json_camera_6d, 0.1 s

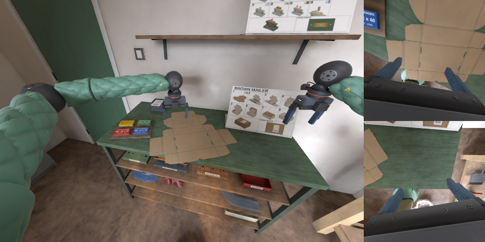R 536 2 555, 0 82 58, 100 0 1, 110. L -34 -25 705, 2 81 58, 100 -6 4, 110. Base. Head 3 35. Camera 563, 0 -81 -58
{"right": {"position": [0.536, 0.002, 0.555], "rotation": [-0.010, -0.575, 0.818, 1.000, -0.003, 0.010], "gripper": 0.110}, "left": {"position": [-0.034, -0.025, 0.705], "rotation": [-0.070, -0.581, 0.811, 0.997, -0.061, 0.042], "gripper": 0.110}, "base": [0.000, 0.000, 0.000], "head": [0.046, 0.612]}

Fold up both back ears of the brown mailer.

{"right": {"position": [0.485, -0.008, 0.594], "rotation": [-0.037, -0.574, 0.818, 0.999, -0.011, 0.037], "gripper": 0.110}, "left": {"position": [-0.070, -0.022, 0.751], "rotation": [-0.114, -0.579, 0.807, 0.993, -0.093, 0.074], "gripper": 0.110}, "base": [0.000, 0.000, 0.000], "head": [0.043, 0.612]}
